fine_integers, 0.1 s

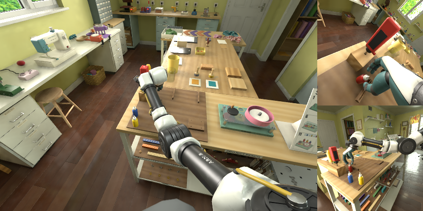R 689 -267 90, -1 0 -100, 95 -30 -1, 34, tips 15 22 124, 23 71 125, 6 71 125, -10 40 67, -22 39 59. Base. Head -23 42. Camera 77 -35 617, 67 -29 -69, -39 -92 0
68870,-26700,8985,-25261,-18588,39,3433,1522,2195,12397,2347,7142,12501,601,7114,12526,-978,4014,6650,-2152,3905,5920,0,0,0,-3989,7396

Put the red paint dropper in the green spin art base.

68902,-26770,7380,-25279,-18587,15,3452,1535,2184,12398,2346,7159,12504,599,7124,12457,-979,4018,6666,-2133,3905,5922,-14,1,-2,-3987,7393
